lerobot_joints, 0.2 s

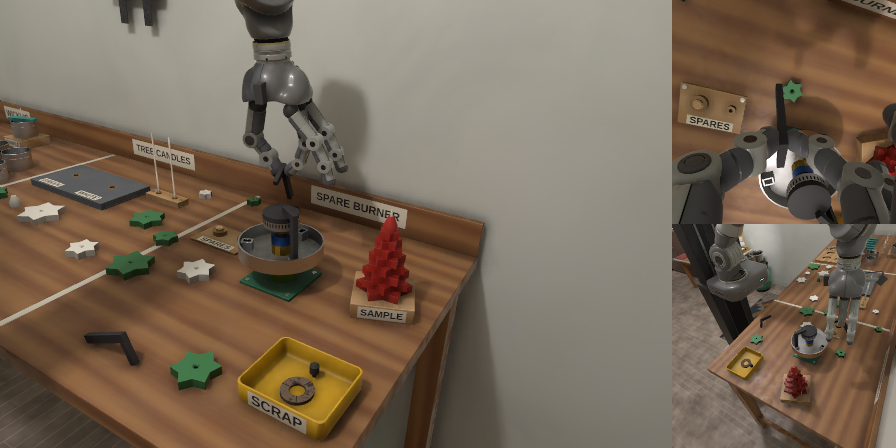R joints -16 30 -24 91 -7 67 43, 665 -35 965, 8 -5 -100, 31 -95 7, 1, tips 0 -14 175, 30 96 176, 0 10 178, -30 94 176. Torso joints 685. Camera 64 -576 1239, 74 52 -43, 59 -80 5
{"j1.pos": -16.0, "j2.pos": 29.6, "j3.pos": -24.5, "j4.pos": 91.0, "j5.pos": -7.1, "j6.pos": 66.7, "j7.pos": 42.7, "grip.pos": 1, "thumb_x.pos": 0.0, "thumb_y.pos": -14.4, "thumb_z.pos": 175.1, "index_x.pos": 30.3, "index_y.pos": 95.7, "index_z.pos": 176.2, "middle_x.pos": 0.0, "middle_y.pos": 10.0, "middle_z.pos": 177.5, "ring_x.pos": -30.3, "ring_y.pos": 93.9, "ring_z.pos": 176.0, "t1.pos": 685.2}

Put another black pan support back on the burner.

{"j1.pos": -14.6, "j2.pos": 36.6, "j3.pos": -26.7, "j4.pos": 79.5, "j5.pos": -16.8, "j6.pos": 87.1, "j7.pos": 40.7, "grip.pos": 0, "thumb_x.pos": 0.0, "thumb_y.pos": 8.2, "thumb_z.pos": 164.5, "index_x.pos": 30.3, "index_y.pos": 95.6, "index_z.pos": 176.3, "middle_x.pos": 0.0, "middle_y.pos": -24.0, "middle_z.pos": 157.5, "ring_x.pos": -30.3, "ring_y.pos": 94.0, "ring_z.pos": 176.0, "t1.pos": 685.2}
